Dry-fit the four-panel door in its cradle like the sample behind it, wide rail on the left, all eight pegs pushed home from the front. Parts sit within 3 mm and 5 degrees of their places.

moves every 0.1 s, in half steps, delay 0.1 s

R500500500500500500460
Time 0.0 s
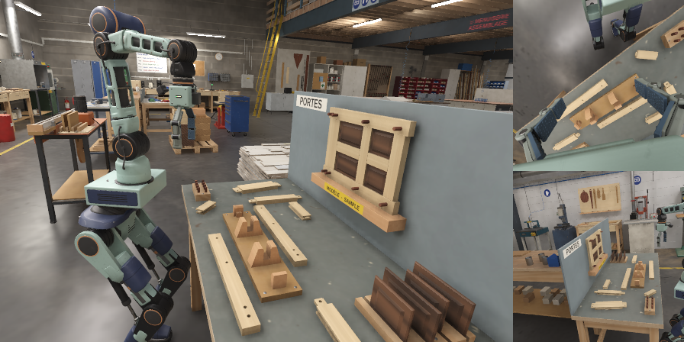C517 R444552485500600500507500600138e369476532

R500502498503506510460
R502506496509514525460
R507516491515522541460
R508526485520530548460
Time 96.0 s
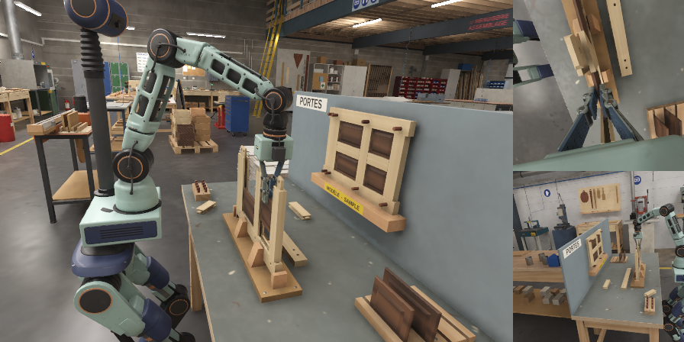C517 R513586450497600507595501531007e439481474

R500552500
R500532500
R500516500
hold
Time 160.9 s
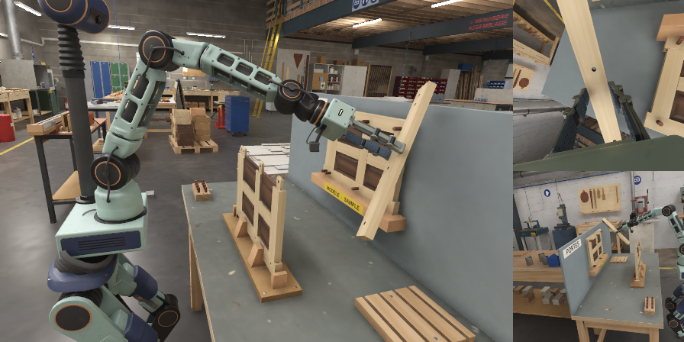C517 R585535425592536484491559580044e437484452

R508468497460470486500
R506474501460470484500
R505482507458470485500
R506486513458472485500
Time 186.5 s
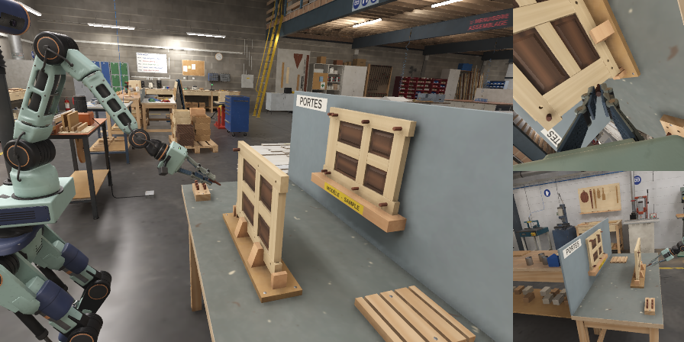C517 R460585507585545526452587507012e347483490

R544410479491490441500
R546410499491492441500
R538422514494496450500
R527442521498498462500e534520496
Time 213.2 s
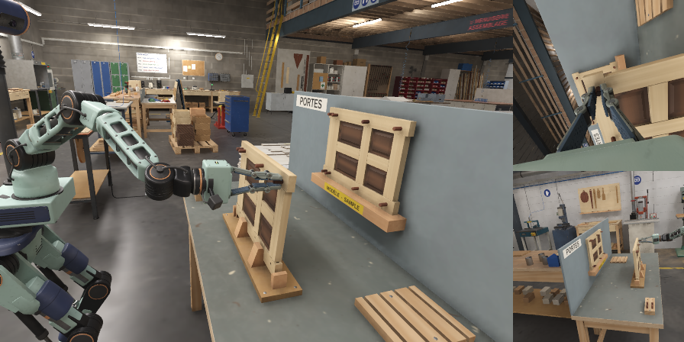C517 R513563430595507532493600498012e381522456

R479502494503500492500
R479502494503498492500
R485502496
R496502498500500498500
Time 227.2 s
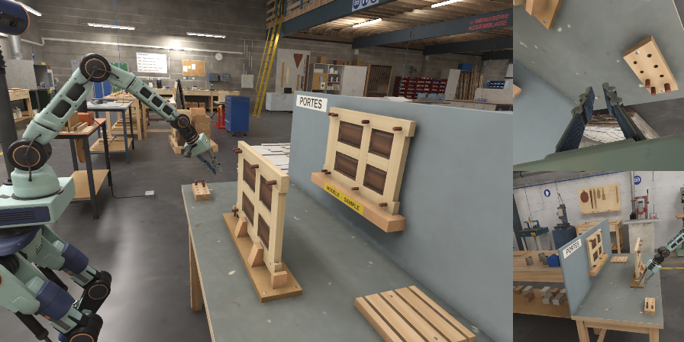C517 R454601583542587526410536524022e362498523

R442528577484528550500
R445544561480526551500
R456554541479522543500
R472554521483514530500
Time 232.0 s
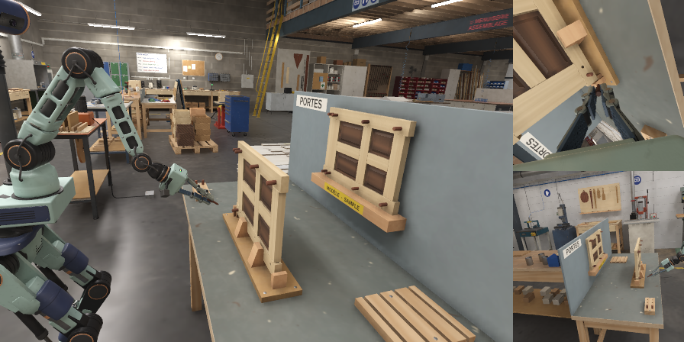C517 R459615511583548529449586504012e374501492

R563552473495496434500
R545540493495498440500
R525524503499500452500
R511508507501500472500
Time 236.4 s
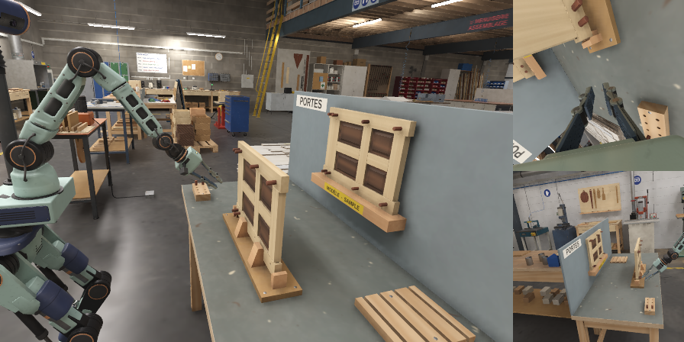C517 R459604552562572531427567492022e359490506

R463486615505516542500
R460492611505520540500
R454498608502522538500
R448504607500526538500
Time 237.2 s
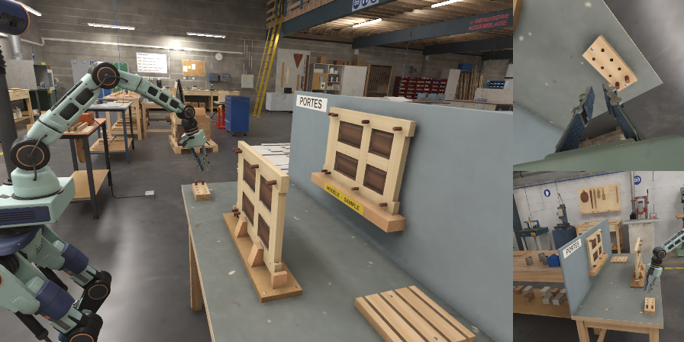C517 R436606598519597513405515527022e362504533

R448548556484534534500
R467548532487526526500
R485534512492516517500
hold
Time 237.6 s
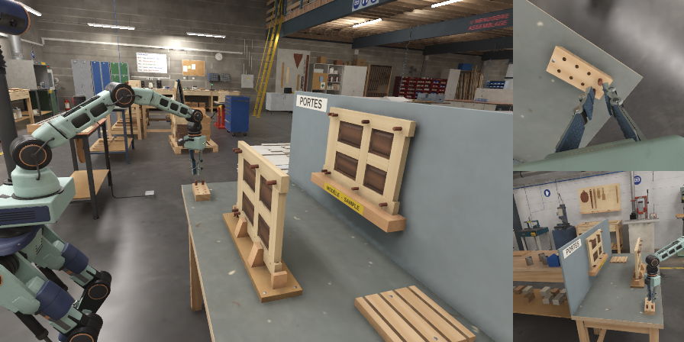C517 R428615606500600500411500545022e368520545

R500502500
hold
hold
R498524500
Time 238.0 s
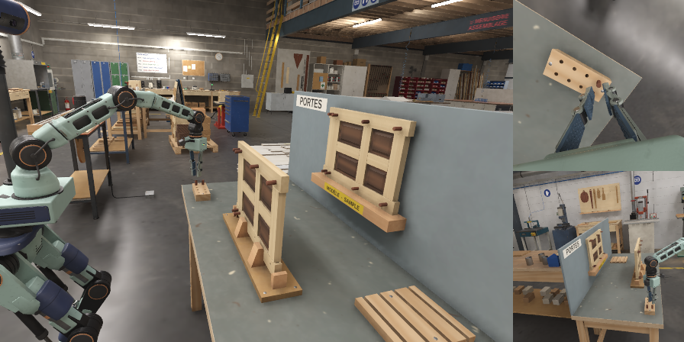C517 R428616606500600500411500545022e368521545

R498546498
R498552498
R500542500
R500526500
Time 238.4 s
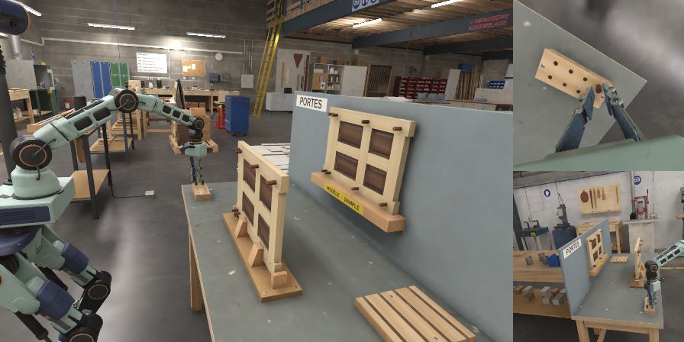C517 R427625606500600500411500545022e369524547

hold
hold
R500498500500500500478
R500500500
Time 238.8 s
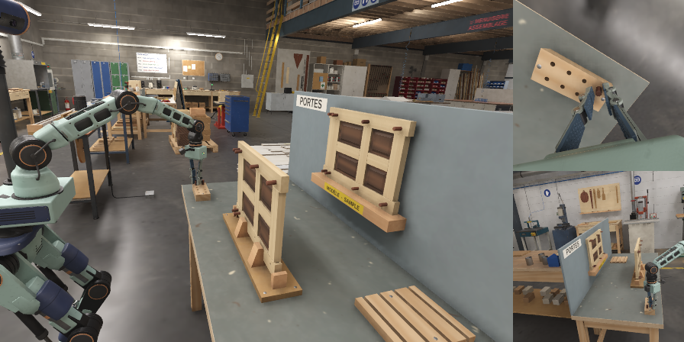C517 R427627606500600500411500545019e369525547

hold
hold
R500496500
R500478500
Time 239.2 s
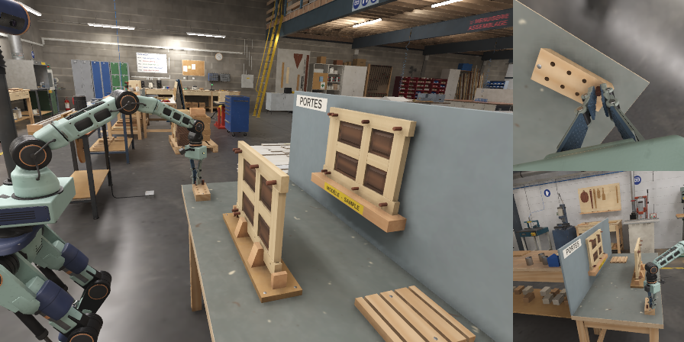C517 R427626606500600500411500545012e369524547

R500460500
R498450498
R498456498
R500474500
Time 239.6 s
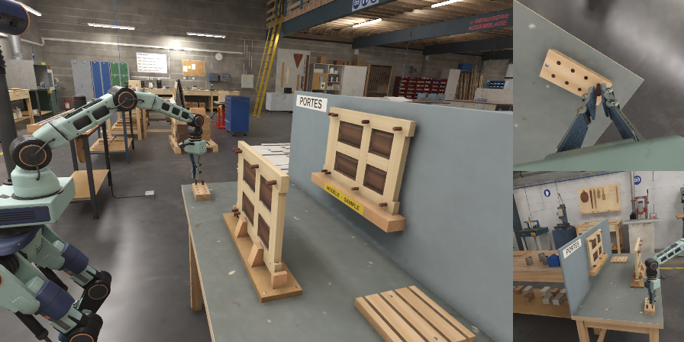C517 R427617605500600500411500545012e368520545

hold
hold
R500500500
R500494500
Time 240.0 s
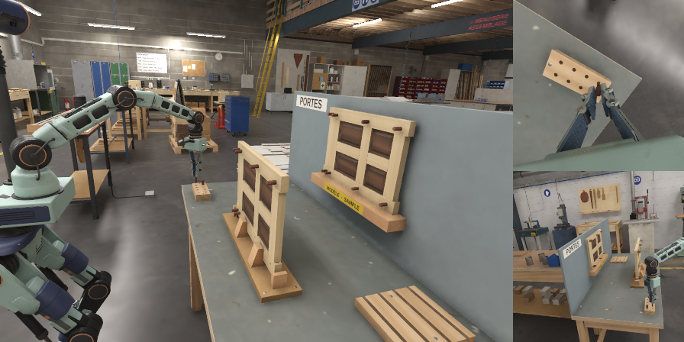C517 R427616606500600500411500545012e368520545

R500472496
R496446486
R490426461500500498500
R484420433498500496500
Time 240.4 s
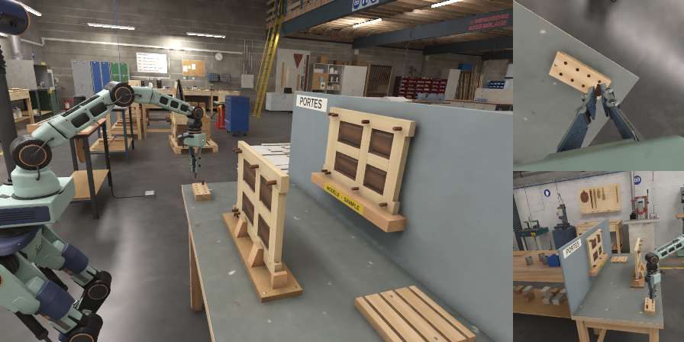C517 R426606602501600500411500545012e365513541

R483434407497500494500
R486456391497500492500e447416438
R489476383497498490500
R492488378497498490500
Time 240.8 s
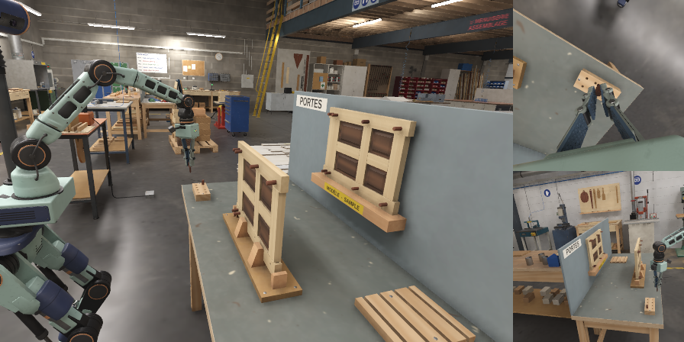C517 R424595579507600500411507544012e354494527

R496500378497498488500
R500506379496498486500
R505510381496496484500
R510514380496496482500
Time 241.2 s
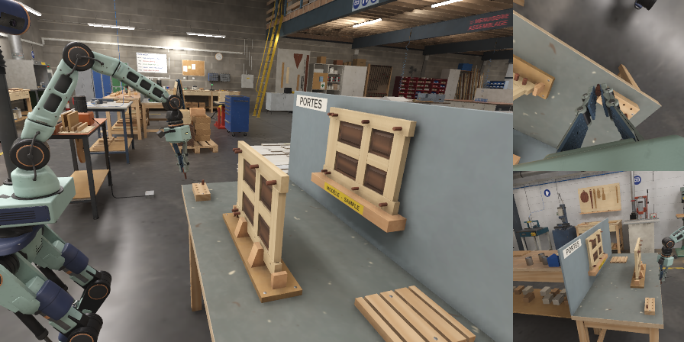C517 R424596553518598499411517542012e345485514

R519518381496494480500
R523520383498494478500
R529522384497494476500
R535524385497492474500
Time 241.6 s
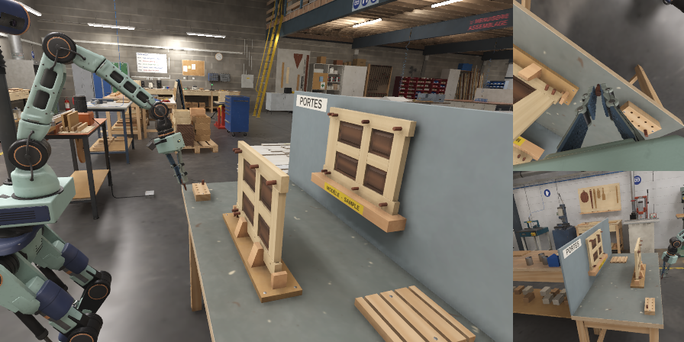C517 R430600527534594499413532538012e339481505

R542526389495490472500
R546526390494488468500
R554528393496488466500
R560530394496486464500
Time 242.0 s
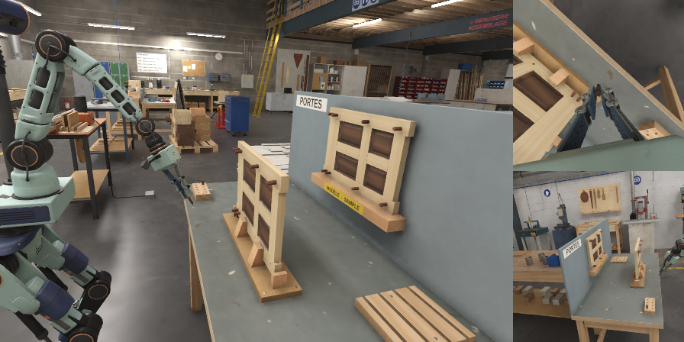C517 R440606503554584501420552529012e343481499

R569530400495486460500
R573530403495484456500
R580532410493482455500e604564458
R585534416493480453500
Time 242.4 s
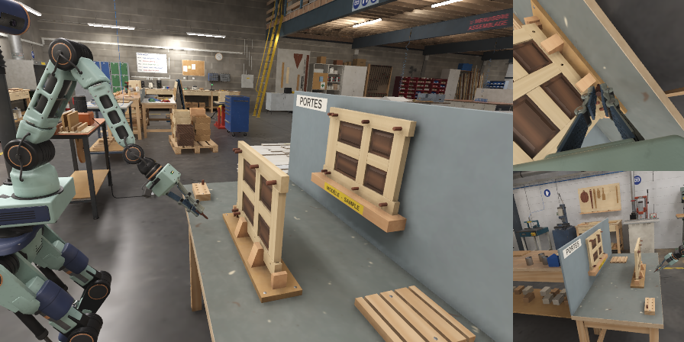C517 R456613483577563507436575518012e361491491

R590536421492480449500
R592536425492478445500
R591538433491476441500
R584536444491476441500
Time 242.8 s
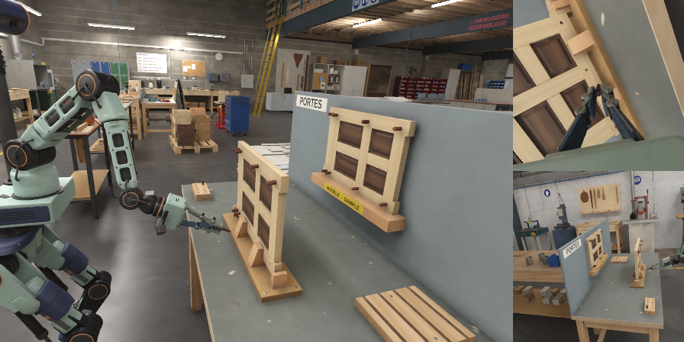C517 R475620467594529519469595506012e385517476

R564532459492480447500
R539522475493484457500
R519512490495490474500
R508506499499496490500
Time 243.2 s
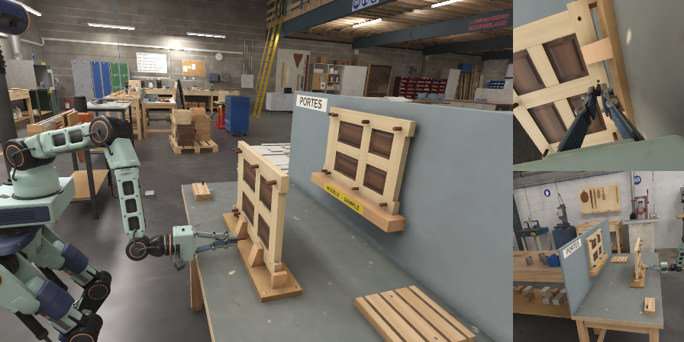C517 R484625461595501531500600500012e394543465

hold
hold
hold
hold
R515500504500500502500
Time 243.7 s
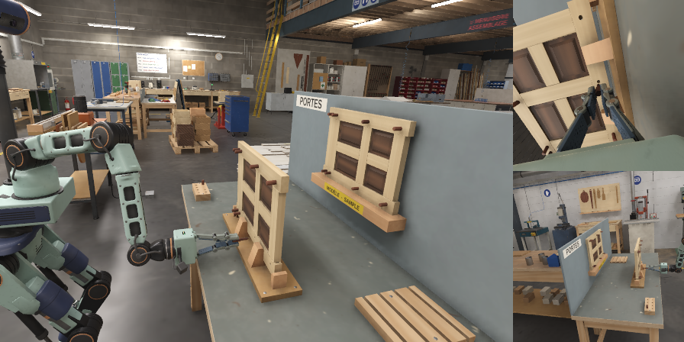C517 R485625461595499531501600500012e394544465

R527502507
R527502509
R521502506
R519498506
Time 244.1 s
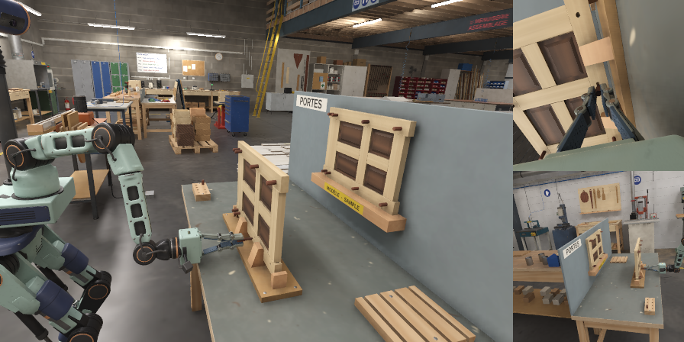C517 R489625462595500531500600500012e395545467

R517500506
R510500503
R504500502
hold
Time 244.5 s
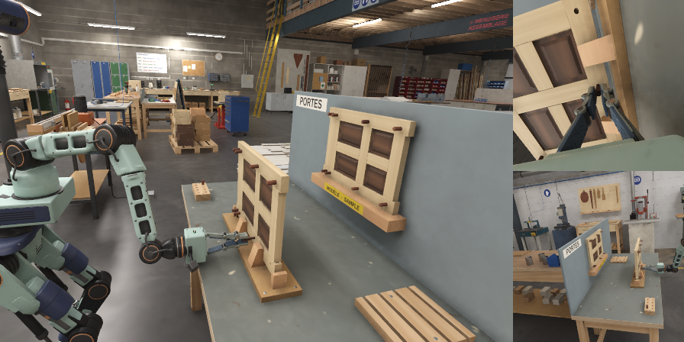C517 R492625463595500531500600500012e395546467

R500500500
R502500500
R510500501
R519500506
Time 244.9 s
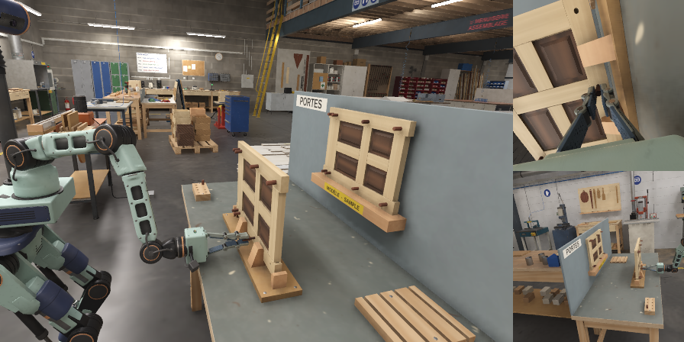C517 R493625463595500531500600500012e395546467

R523500507
R521500508
R512500503
hold
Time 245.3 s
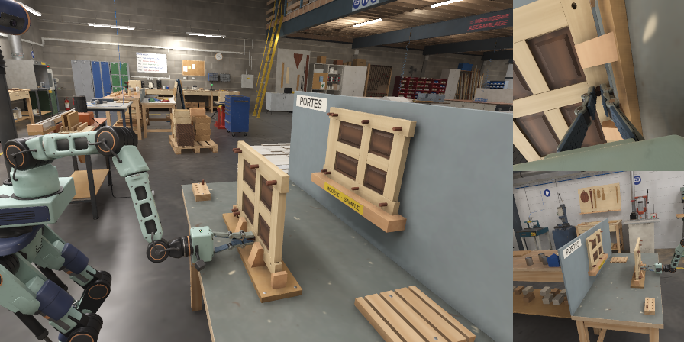C517 R497625465595500531500600500012e396548468

hold
hold
R504502502500500500510
hold
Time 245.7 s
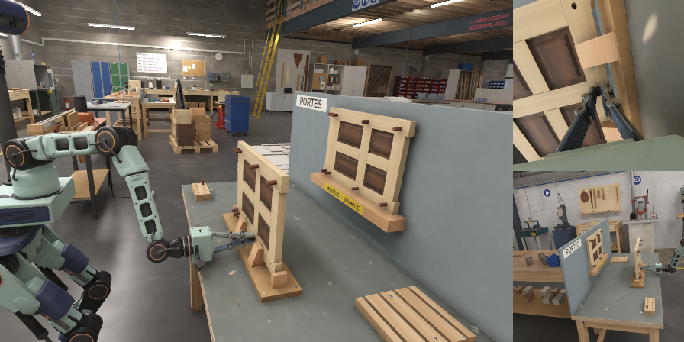C517 R497625465595500531500600500014e396548468

hold
hold
R487498495
R464500488
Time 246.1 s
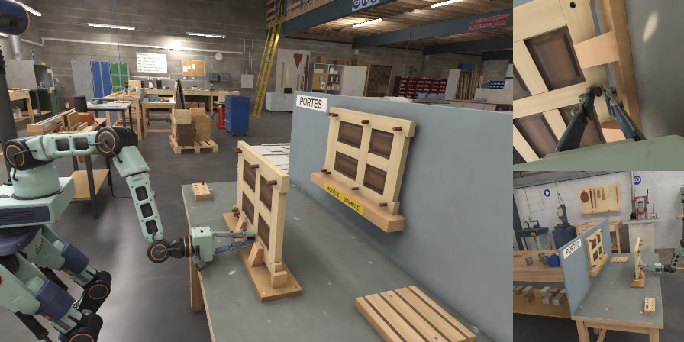C517 R497625465595500531500600500022e396548468

R444498488499502506500
R431492496496504517500
R434480526495506527500
R439466563494508537500
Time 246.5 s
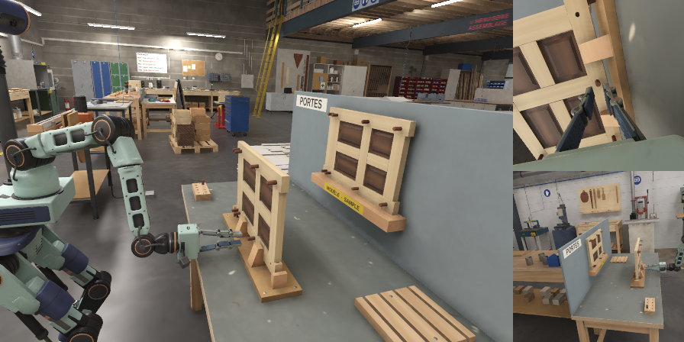C517 R483623464595512527488599498022e392534471

R452458594493508541500
R462458609495508543500
R469462616497508543500
R473464618499506540500
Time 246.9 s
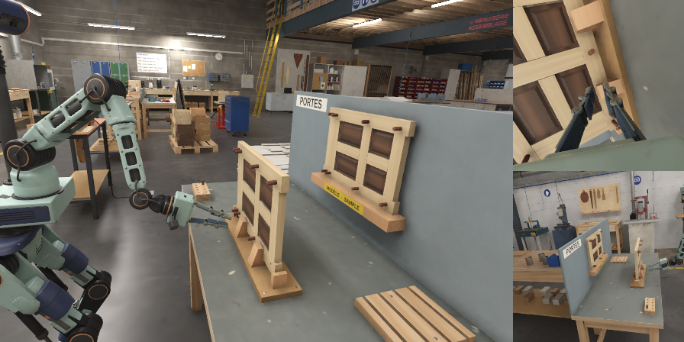C517 R474615486589541520459591495022e378506490

R475466616499508540500
R475470616499508540500
R475472620500508538500
R475476616502510536500
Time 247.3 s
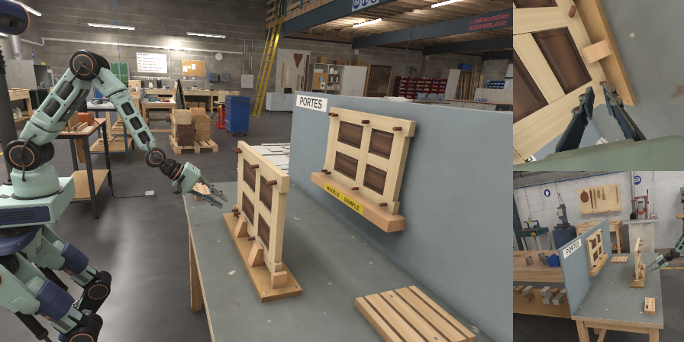C517 R468608511574565515434575497022e362492502

R473478616502512536500
R469482616502512536500
R469486614504512536500
R467488615504512534500
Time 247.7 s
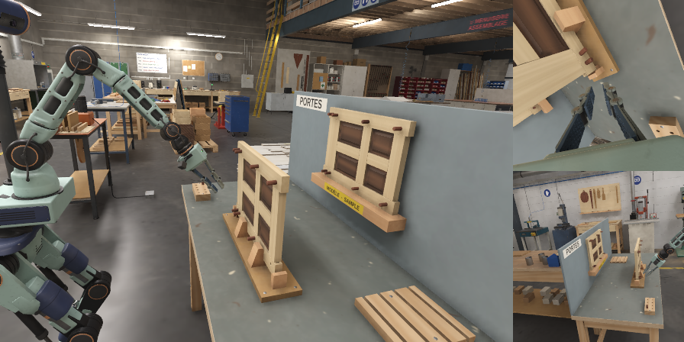C517 R462603536556582510417555505022e357490509

R465490615504514532500
R463490617504514532500
R462492611503516530500
R462494611503516528500
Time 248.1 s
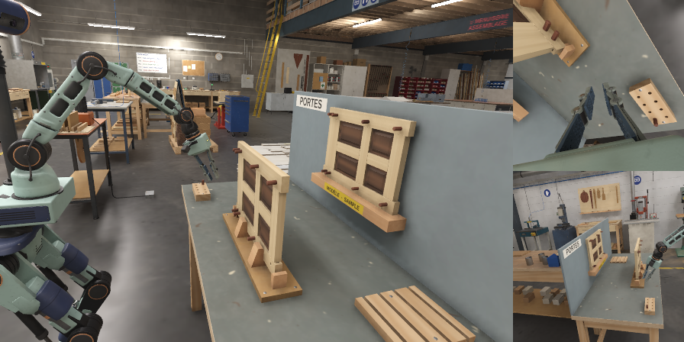C517 R453601561536593506408534516022e360495518

R461498613503516526500
R461500615503518526500
R461506615503520524500
R462512611501520524500
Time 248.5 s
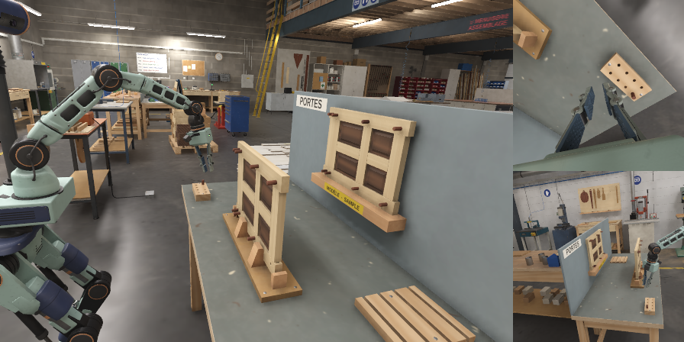C517 R444601586518598504406516530022e366506531

R464526605499520522500
R467546600499520522500
R476558573500516516500
R488558540499510510500
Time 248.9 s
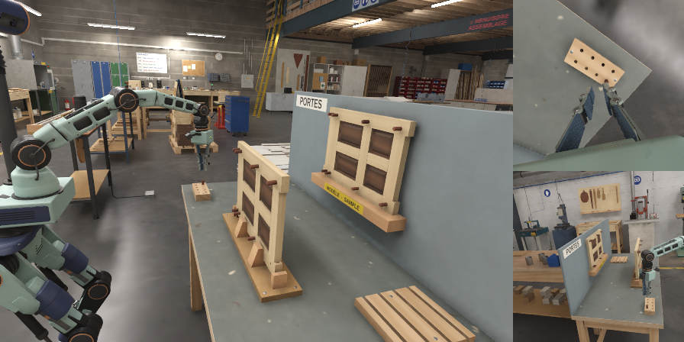C517 R437610607502600500410502543022e372527546

R496542515501506506500
R500520504
hold
hold
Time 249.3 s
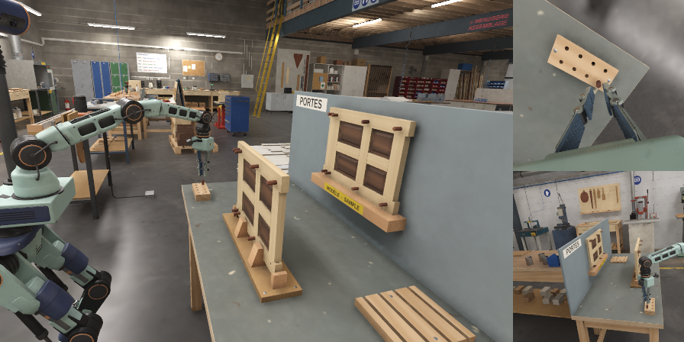C517 R436616609499600500411500545022e373533548

hold
R500522500
R498544498500500498500
R498554498
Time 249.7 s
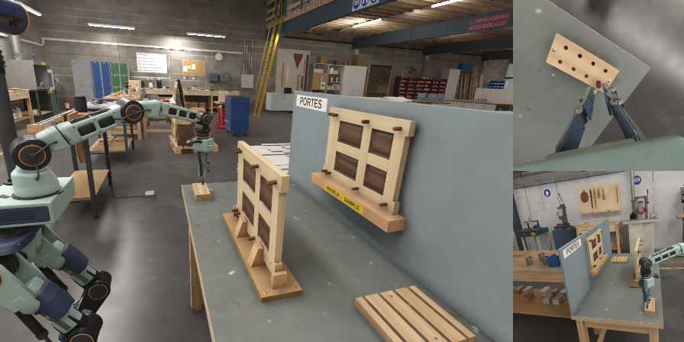C517 R436621608500600500411500545022e373534548

R500544500
R502526500
hold
hold
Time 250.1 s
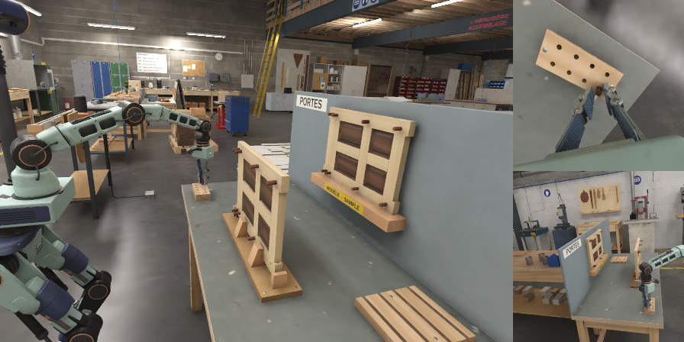C517 R436627608500600500411500545022e374535549

R500500500500500500478
hold
hold
hold
R500496500
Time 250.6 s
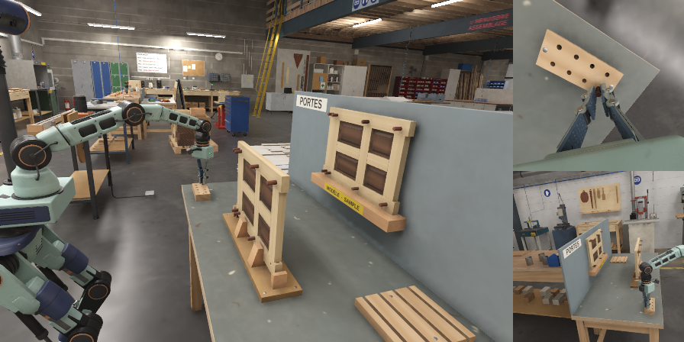C517 R436627608500600500411500545012e374535549

R500478500
R500458500
R498450500
R498456500
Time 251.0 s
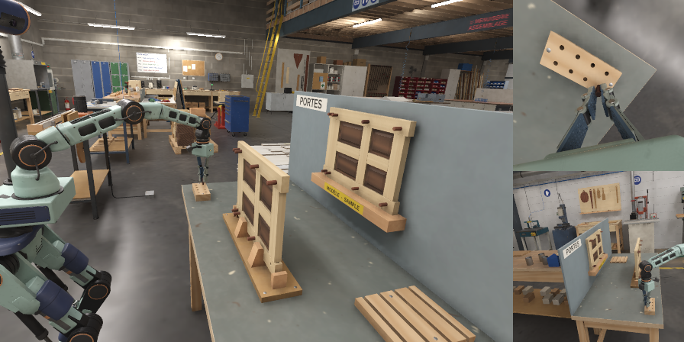C517 R436621608501600500411500545011e373532548

R500474500
hold
hold
hold
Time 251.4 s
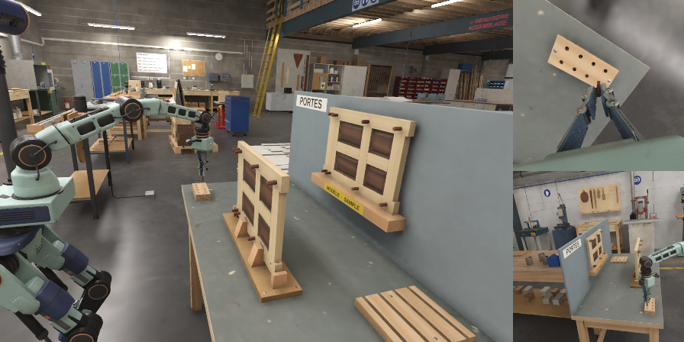C517 R436616608500600500411500545011e373532548

R500474496
R500446486
R501426460
R504424433498502498500
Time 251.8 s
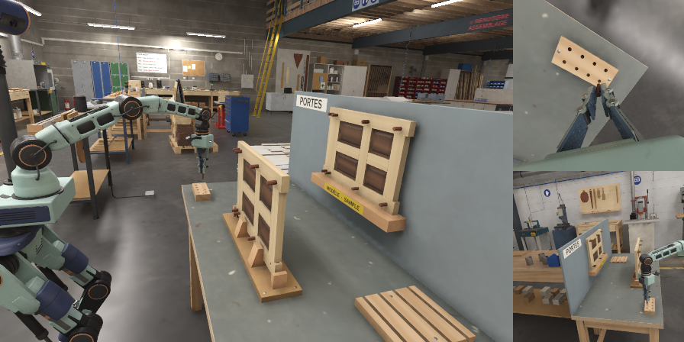C517 R436608606501600500411500545011e372525544

R506436409496506496500
R506460393491510495500e468422453
R509480384491512491500
R509490382491512489500
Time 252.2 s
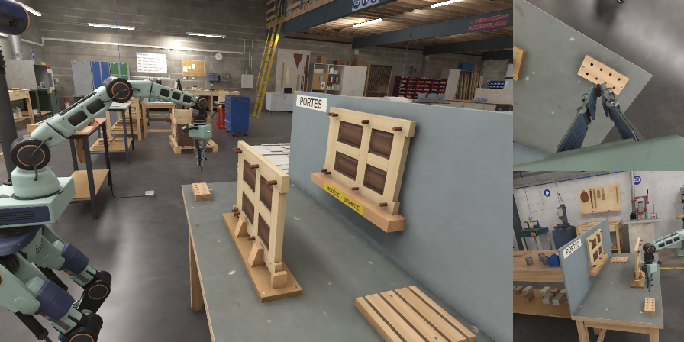C517 R438597585505600497414506550011e365507533

R507500382491510489500
R509506382493508489500
R509510382494508487500
R509512382494508487500
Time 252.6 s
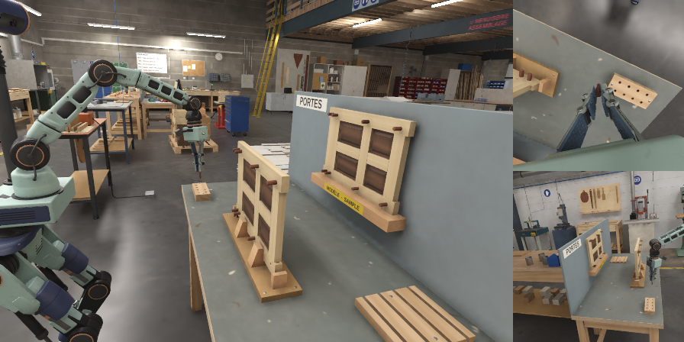C517 R440597559513599491418516555011e358495523

R511514382494506487500
R513516384494504485500
R515518386496504482500
R515520386498504482500
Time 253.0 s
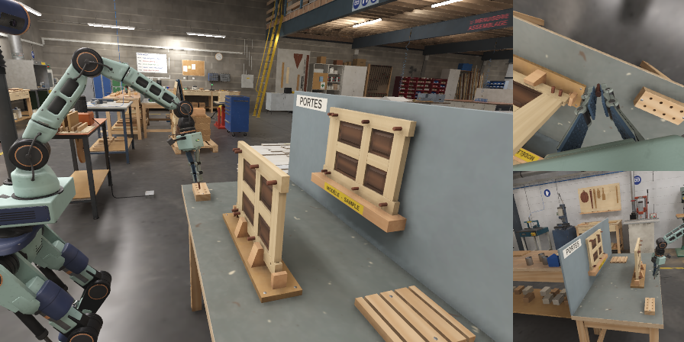C517 R443600534524596488423527558011e353489514

R517522383498502482500
R517522385498500480500
R519524385498498478500
R521524387495496476500
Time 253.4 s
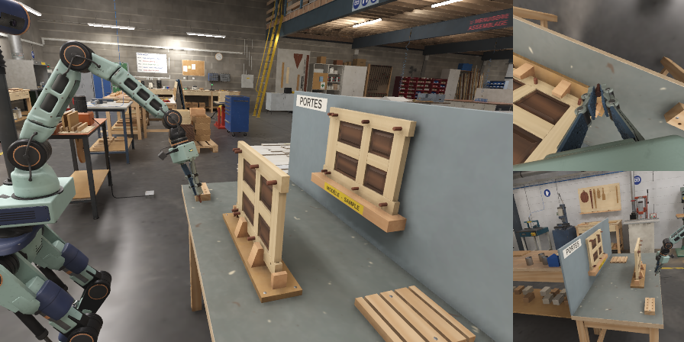C517 R447605509538592487428538558011e352486507

R525524386497494476500
R527524388497492474500
R531524386497490472500
R536526389495488472500
